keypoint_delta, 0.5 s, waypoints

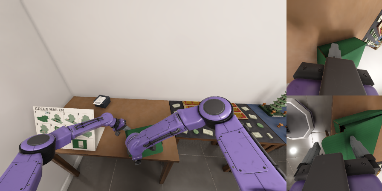R -43 661 268, -5 98 21, -20 -22 95, 94. L -109 711 457, 62 77 13, 75 -64 16, 0. Base. Camera 766, 0 63 78, 100 0 0

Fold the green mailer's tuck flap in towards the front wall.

R499498503 L500500501503497501496503499 B500500500
